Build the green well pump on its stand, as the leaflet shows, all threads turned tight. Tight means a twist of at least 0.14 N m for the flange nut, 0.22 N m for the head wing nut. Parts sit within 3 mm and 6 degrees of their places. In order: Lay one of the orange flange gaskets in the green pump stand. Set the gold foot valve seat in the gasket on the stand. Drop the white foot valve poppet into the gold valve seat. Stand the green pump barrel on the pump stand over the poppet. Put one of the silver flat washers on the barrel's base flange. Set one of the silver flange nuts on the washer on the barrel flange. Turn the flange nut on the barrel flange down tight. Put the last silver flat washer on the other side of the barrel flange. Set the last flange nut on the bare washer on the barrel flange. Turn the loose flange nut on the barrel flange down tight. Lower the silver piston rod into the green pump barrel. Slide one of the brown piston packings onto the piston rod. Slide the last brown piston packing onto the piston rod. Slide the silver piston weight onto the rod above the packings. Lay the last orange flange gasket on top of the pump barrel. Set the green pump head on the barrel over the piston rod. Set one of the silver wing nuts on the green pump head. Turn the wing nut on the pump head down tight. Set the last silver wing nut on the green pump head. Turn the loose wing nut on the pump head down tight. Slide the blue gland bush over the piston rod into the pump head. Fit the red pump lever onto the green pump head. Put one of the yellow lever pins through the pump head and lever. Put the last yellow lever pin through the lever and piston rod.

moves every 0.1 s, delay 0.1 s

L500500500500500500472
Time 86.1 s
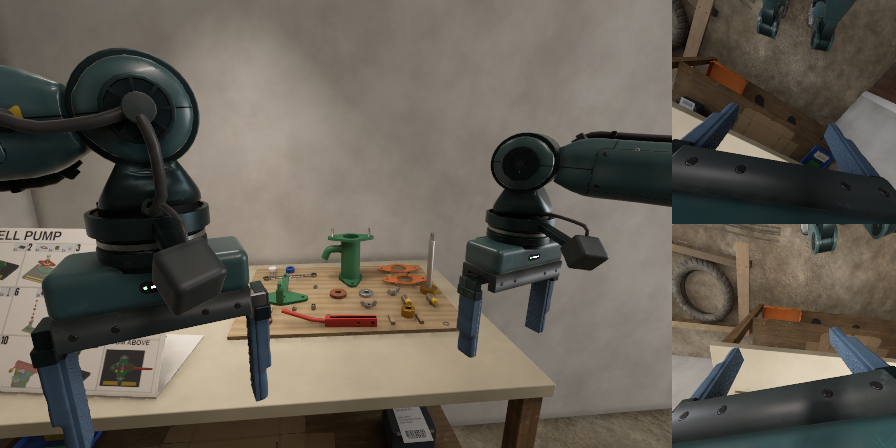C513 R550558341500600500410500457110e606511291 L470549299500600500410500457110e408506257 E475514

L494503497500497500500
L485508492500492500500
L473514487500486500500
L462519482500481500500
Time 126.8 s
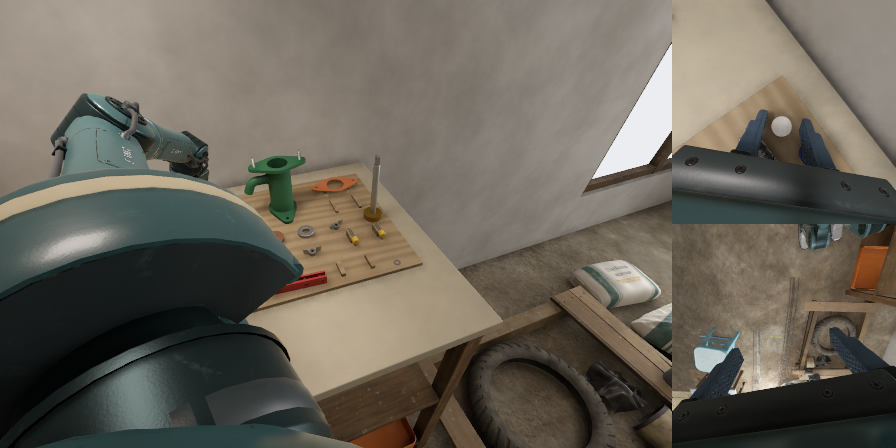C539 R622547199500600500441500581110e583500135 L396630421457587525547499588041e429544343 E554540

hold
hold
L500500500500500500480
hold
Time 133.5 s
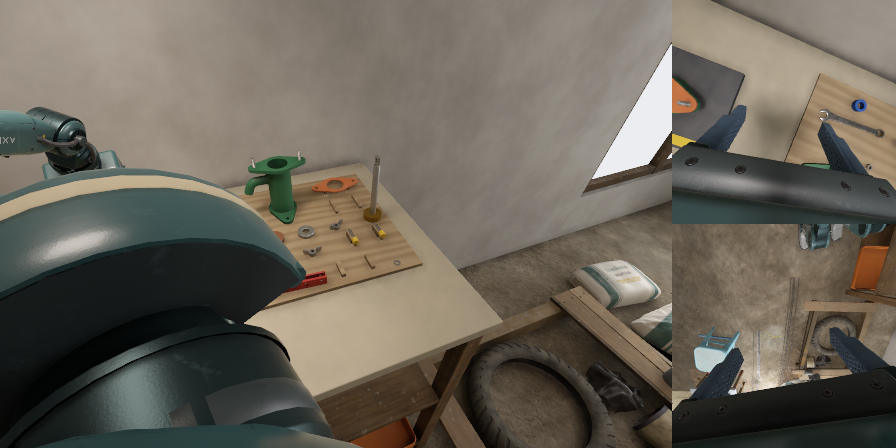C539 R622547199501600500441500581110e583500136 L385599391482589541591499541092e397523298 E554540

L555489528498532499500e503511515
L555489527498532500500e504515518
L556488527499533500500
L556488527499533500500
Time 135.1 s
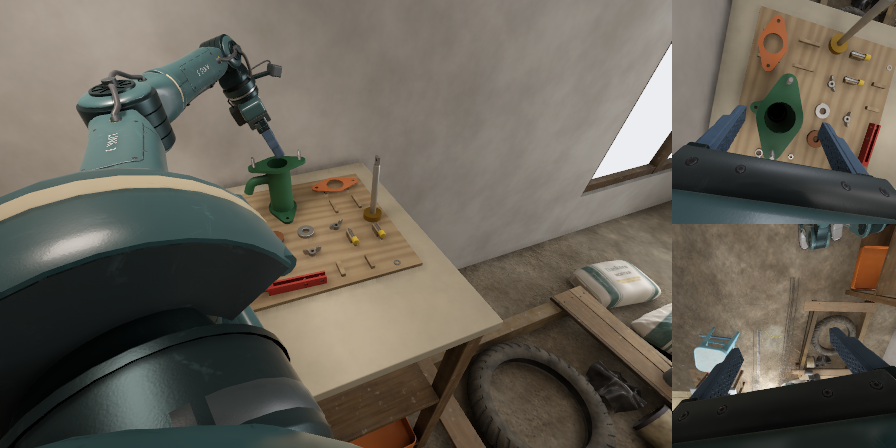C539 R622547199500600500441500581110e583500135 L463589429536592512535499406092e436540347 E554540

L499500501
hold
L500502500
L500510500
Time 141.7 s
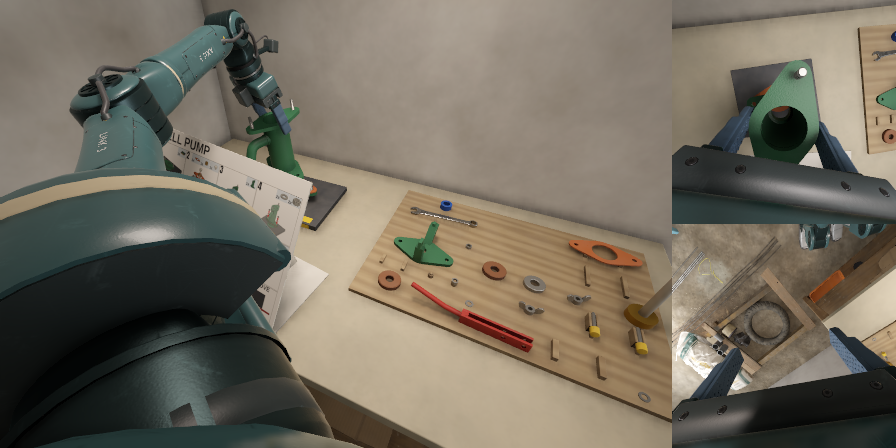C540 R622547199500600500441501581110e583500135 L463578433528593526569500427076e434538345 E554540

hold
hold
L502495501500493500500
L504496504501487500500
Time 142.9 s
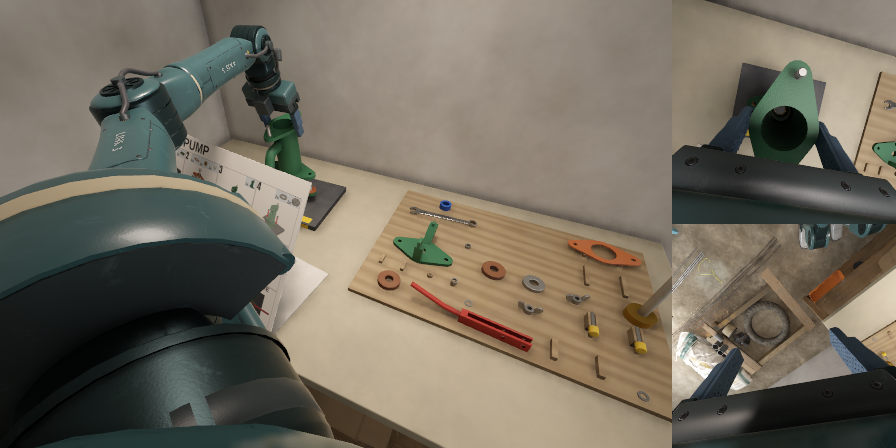C540 R622547199500600500441500581110e583500135 L467586438517593534591499458076e437540347 E554540

hold
hold
hold
L500496498
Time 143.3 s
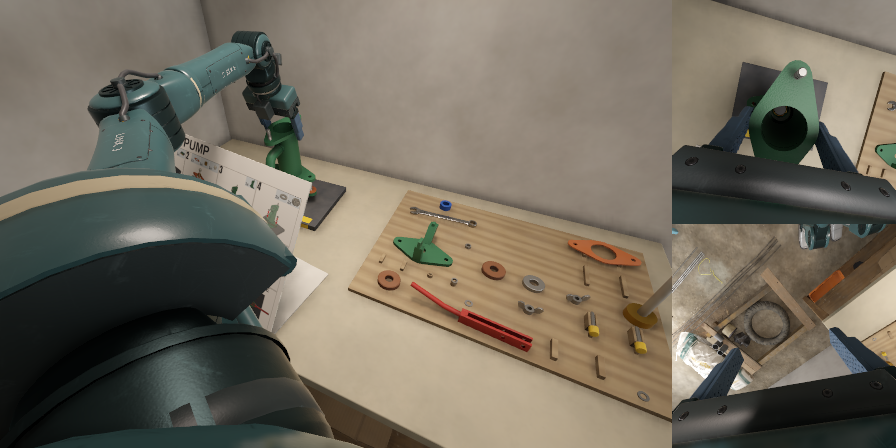C540 R622547199500600500441500581110e583500135 L467586438516592534591499459076e437540347 E554540

L500498497
L500500497500499500500
L500500498
L500499498
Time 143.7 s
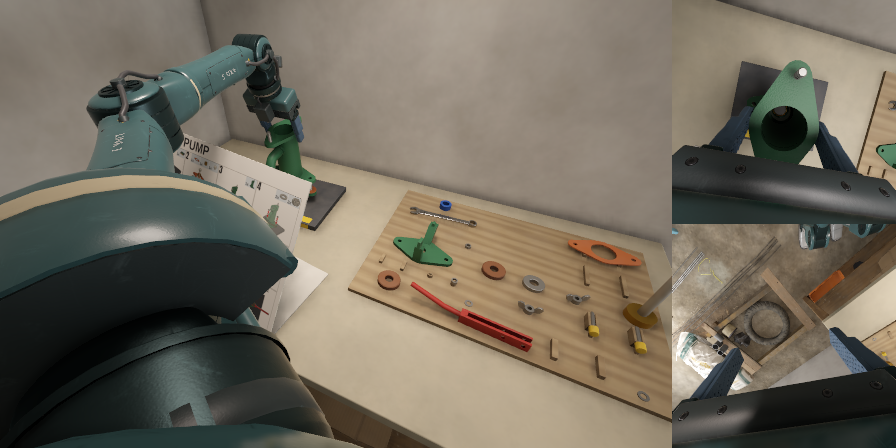C540 R622547199500600500441500581110e583500135 L467588438516593534591499459076e437540347 E554540

L500499498
L499499498
L500500498
L500500498
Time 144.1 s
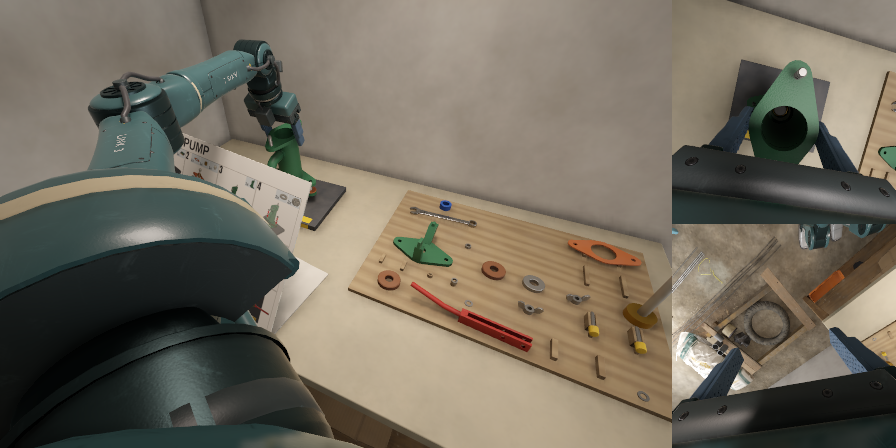C540 R622547199500600500441500581110e583500135 L467590438516592534591499459076e437541347 E554540

L500500498
L500499498
L500499498
L500499498
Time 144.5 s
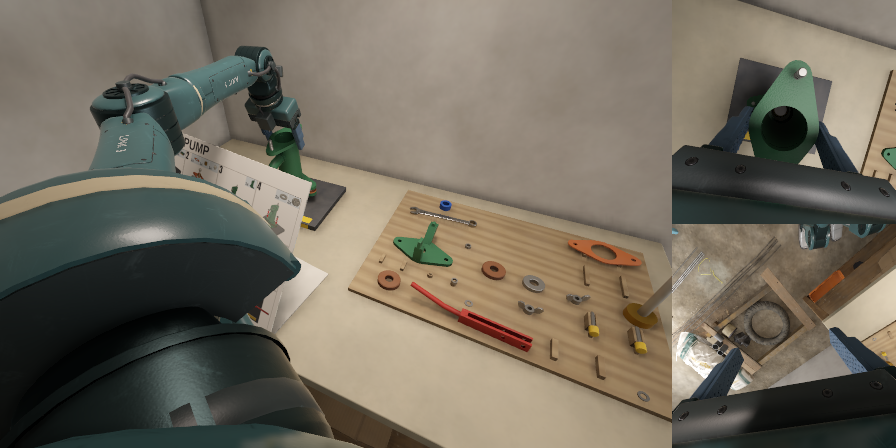C540 R622547199500600500441500581110e583500135 L467593438516593534591499459076e437541347 E554540

hold
L500494498
hold
hold
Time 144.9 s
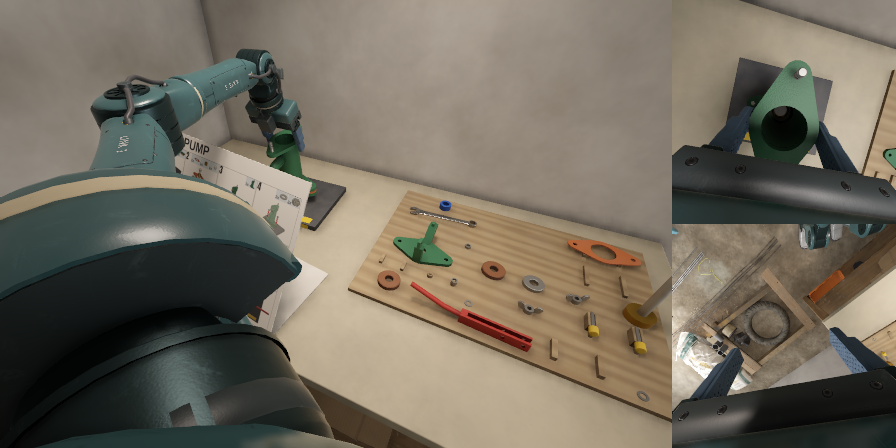C540 R622547199500600500441500581110e583500135 L467593438516593535591499459076e437541347 E554540

hold
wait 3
L501494499
L501495501
L502496502
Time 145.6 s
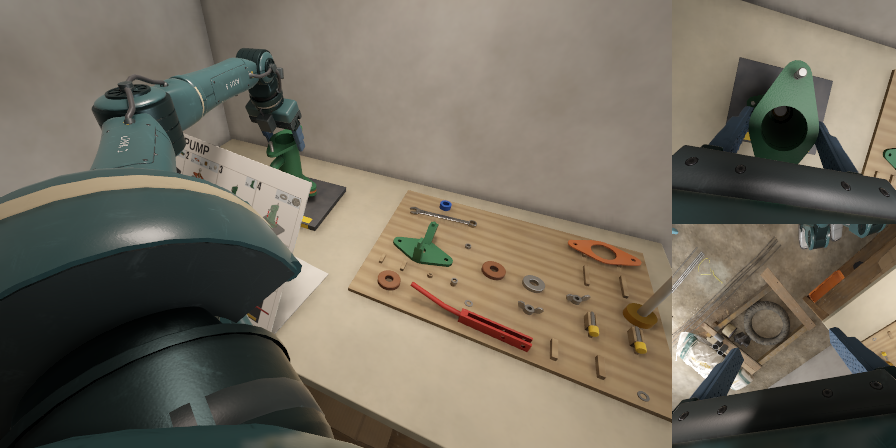C540 R622547199500600500441500581110e583500135 L467593439516593534591499459076e438541347 E554540

L502496503
L503496503
L502497503
L502497503
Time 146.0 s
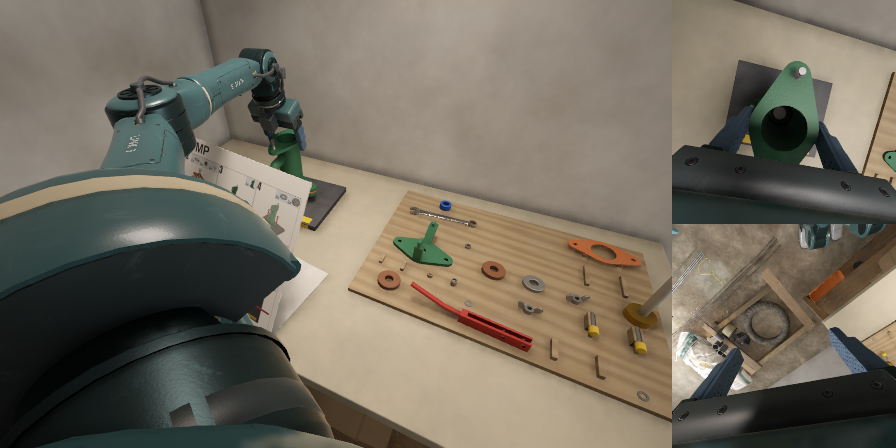C540 R622547199500600500441500581110e583500135 L468594441516593534591499459076e441542349 E554540

L502497503
hold
hold
L500498499
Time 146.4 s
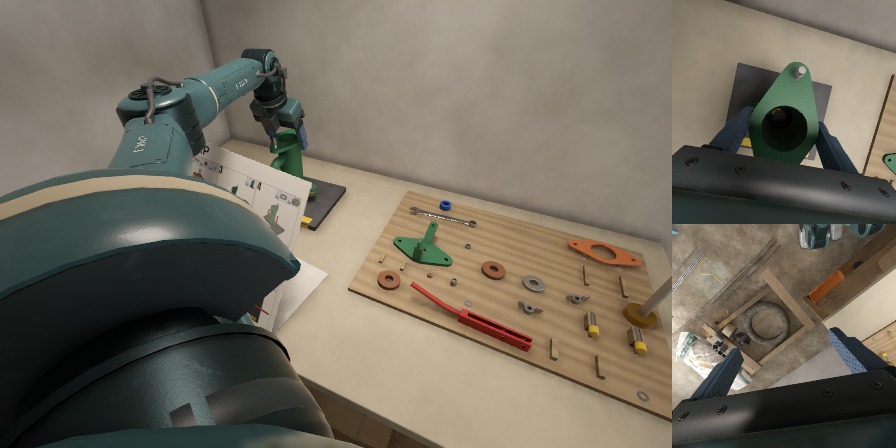C540 R622547199500600500441500581110e583500135 L469594442516593534591499459076e442542349 E554540

hold
L500500500500500500510
L500500500500500500507
L500500499
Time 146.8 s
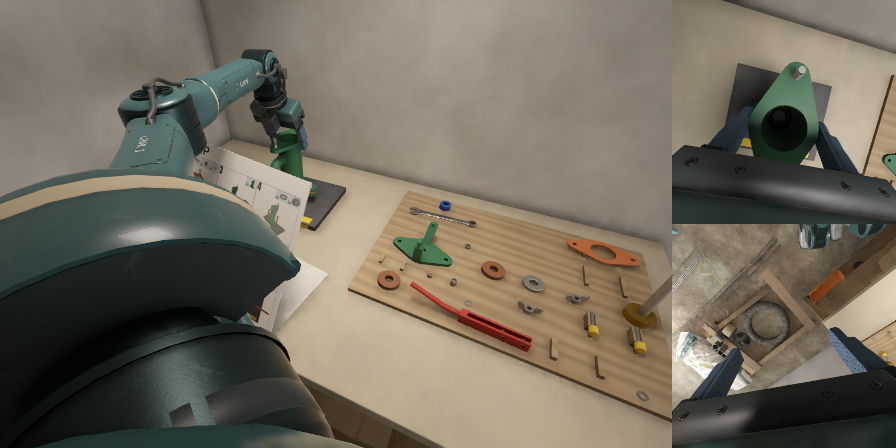C539 R622547199500600500441500581110e583500135 L469594442516592534591499459083e443542350 E554540

hold
hold
hold
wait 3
L499501501
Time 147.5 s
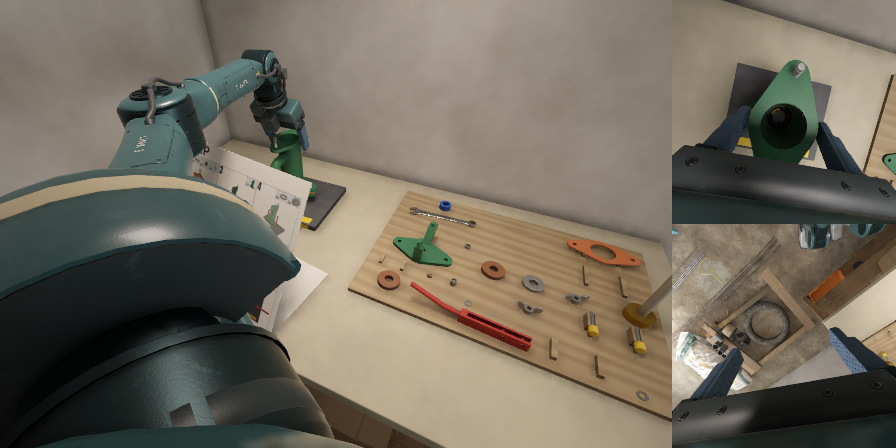C539 R622547199500600500441500581110e583500135 L469594442516592535591499459083e443542350 E554540

L499502502
hold
hold
hold
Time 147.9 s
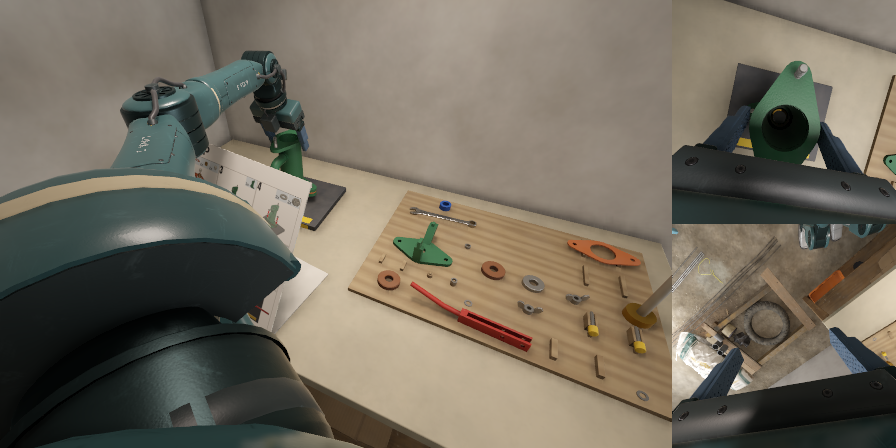C539 R622547199500600500441500581110e583500135 L469595443516593534591499459083e443543350 E554540

L499488500
L501476499500500500460
L509469491500501499460
L520471482500502500460
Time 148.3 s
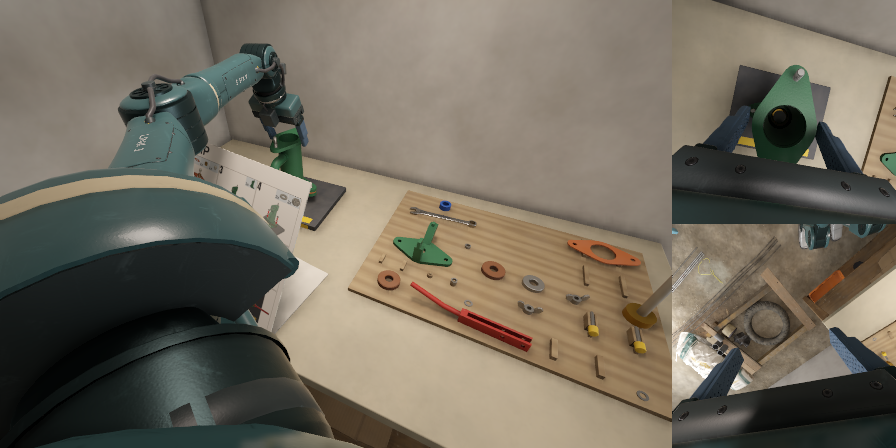C539 R622547199500600500441500581110e583500135 L469588442516592535591499459078e442541350 E554540

L533481471500502500460
L544493462499503500464
L547505458499503500500
L548510457499503500500
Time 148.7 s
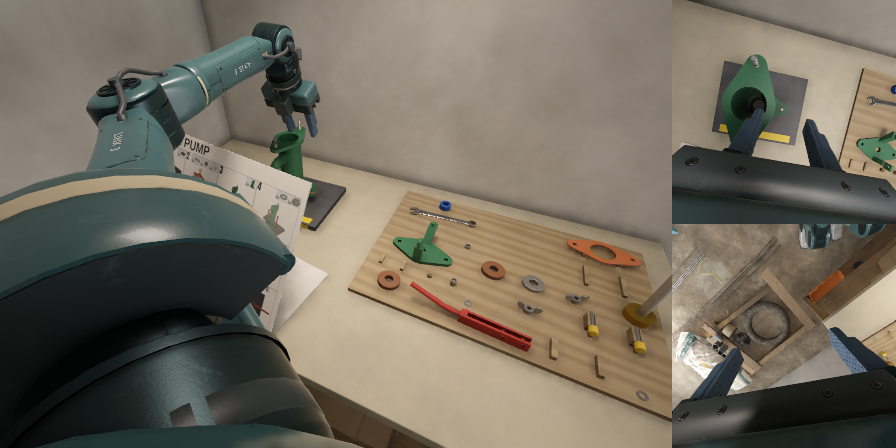C539 R622547199500600500441500581110e583500136 L484582429517593534590499456042e435540346 E554540

L548514457499504500500
L548515458499504500500
L548516458499504500500
L548515458499503499500
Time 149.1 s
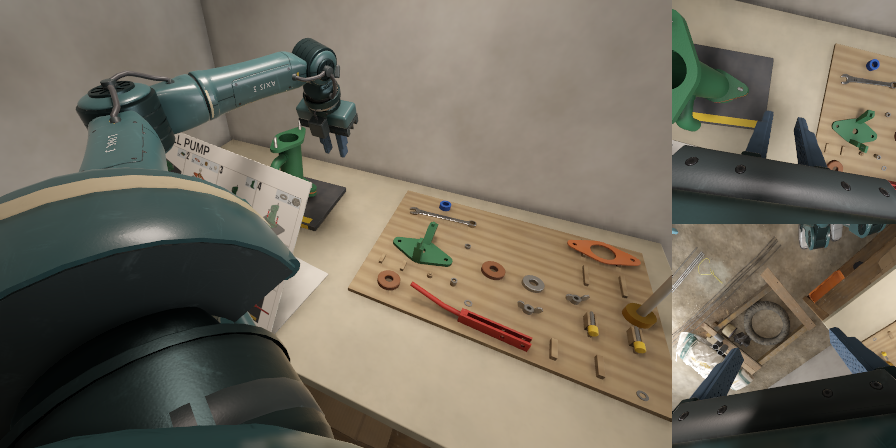C539 R622547199500600500441500581110e583500136 L504587412518593533587500452028e435541347 E554540

L546515459499503500500
L547515458499503500500e521504509
L547515458499504500500e525505509
L547514458500504500500e528506509
